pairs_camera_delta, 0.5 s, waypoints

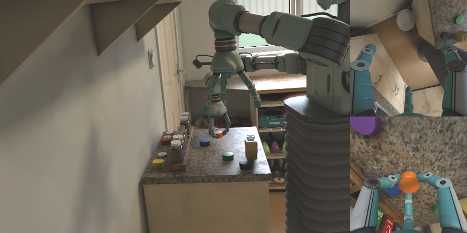R 189 74 1532, 10 95 28, 47 21 -86, 38, tips 0 -26 146, 24 14 146, -23 14 146. L 154 -39 974, 10 95 28, -5 -28 96, 142, tips 0 82 147, 71 -41 147, -71 -41 147. Base. Camera 568, -10 -95 -28

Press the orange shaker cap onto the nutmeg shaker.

R: position x=-133 y=-104 z=+48 grip=-14 thumb thumb_x=+0 thumb_y=+25 thumb_z=-13 index index_x=-32 index_y=-19 index_z=-20 middle middle_x=+31 middle_y=-19 middle_z=-20 | L: position x=+0 y=+0 z=-1 rotation rx=+0.0 ry=+0.0 rz=+0.1 | base forward=+0 left=+0 turn_left=+0.0
